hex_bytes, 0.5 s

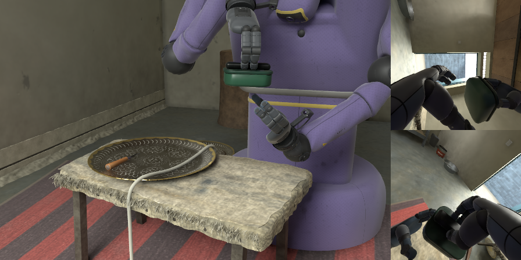R 111 82 816, -3 100 -1, -3 -1 -100, 21, tips 17 24 105, 26 61 106, 7 61 106. L 136 170 813, -71 -71 1, 2 -1 100, 83, tips 16 16 101, 26 -97 104, 7 -97 104. Camera 688, 0 27 96, 100 1 0

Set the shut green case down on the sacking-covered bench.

49379B9F981F85F7F0ED78008008008008008008008008008018007FF800800800000800800800800800800800800800
